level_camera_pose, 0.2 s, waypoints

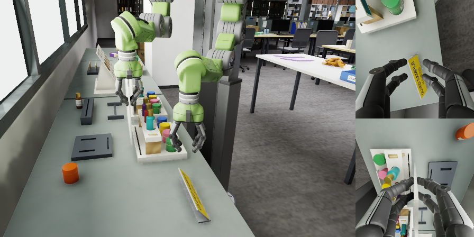R -166 313 890, -2 100 10, -97 0 -24, 0, tips 19 -6 147, 18 9 147, -18 9 147, -18 -7 146. L 41 407 732, 1 100 0, 100 -1 -5, 32, tips 19 24 147, 18 -24 147, -18 -24 147, -18 24 147. Base. Camera 536, 1 39 92, 100 -3 0
R458578472498600510403500476000t500500500i500500500m500500500r500500500 L510602433501600500600499495032t500500500i500500500m500500500r500500500 B500500500

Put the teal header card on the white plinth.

R466579467497599510403500476000t500517492i500476487m500476487r500520489 L510602433501600500600499495031
